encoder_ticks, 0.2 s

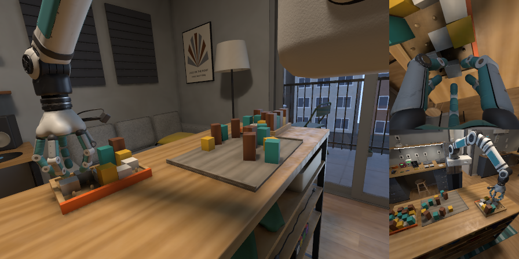R joints -26 65 63 0 51 -92, 678 301 85, 1 1 -100, -45 89 0, 52, tips 0 -35 146, 32 -9 146, 20 26 146, -21 28 146, -34 -11 147. Torso joints 830. Base. Camera 122 285 257, 81 -55 -22, -58 -81 -8
1755,2790,2760,2053,2632,1006,52,0,-35,146,32,-9,146,20,26,146,-21,28,146,-34,-11,147,830,0,0,2048

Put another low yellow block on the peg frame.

1800,2726,2837,2052,2620,1008,62,0,-39,146,37,-12,146,24,31,146,-23,31,146,-38,-12,146,830,0,0,2048
